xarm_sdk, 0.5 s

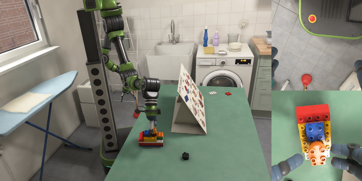R 222 -793 970, 1 6 -100, 23 97 6, 40, tips 0 -29 128, 12 29 130, -12 29 130. L 104 219 614, 4 0 -100, -100 0 -4, 126, tips 0 75 145, 12 -74 147, -12 -74 147. Base. Camera 131 -1641 1627, 3 90 -44, 99 -9 -11
right.set_servo_cartesian([222.4, -793.5, 970.3, 176.5, -0.3, 166.5])
right.set_gripper_position(272)
right.move_thumb(0.0, -28.6, 128.4)
right.move_index(11.5, 28.7, 130.2)
right.move_middle(-11.5, 29.0, 130.3)
left.set_servo_cartesian([103.6, 219.1, 614.1, -177.8, -0.2, -90.2])
left.set_gripper_position(850)
left.move_thumb(0.0, 75.2, 145.4)
left.move_index(11.5, -74.0, 146.6)
left.move_middle(-11.5, -74.0, 146.6)
base.move(0.0, 0.0, 0.0)

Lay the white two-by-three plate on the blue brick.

right.set_servo_cartesian([236.3, -786.0, 1072.3, 176.8, -0.2, 166.5])
right.set_gripper_position(279)
right.move_thumb(0.0, -29.4, 128.8)
right.move_index(11.5, 29.2, 130.1)
right.move_middle(-11.5, 29.2, 130.2)
left.set_servo_cartesian([103.6, 219.0, 613.9, -177.9, -0.3, -90.2])
left.move_index(11.5, -74.1, 146.5)
left.move_middle(-11.5, -74.1, 146.5)
base.move(-0.1, -0.1, 0.0)
